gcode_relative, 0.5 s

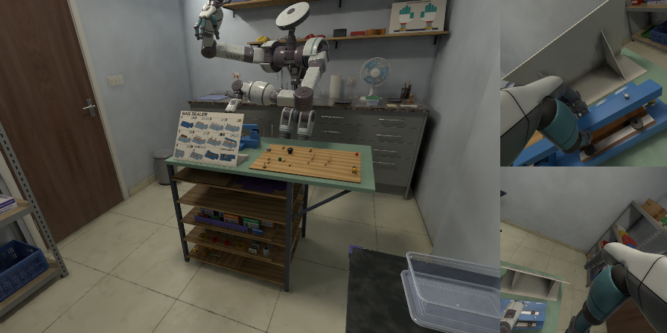R 650 -221 1494, 0 0 -100, 100 0 0, 119, tips 21 -14 152, 30 130 154, 6 130 155. L 637 -95 962, -1 0 -100, -94 -34 1, 22, tips 21 -38 152, 33 -81 154, 9 -81 154. Base. Camera 1834 1043 1395, -70 -58 -41, -63 78 -4

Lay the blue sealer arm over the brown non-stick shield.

T2 G91 G1 X1.2 Y0.0 Z-4.3 A-1.9 B-1.6 C0.8 S7.3
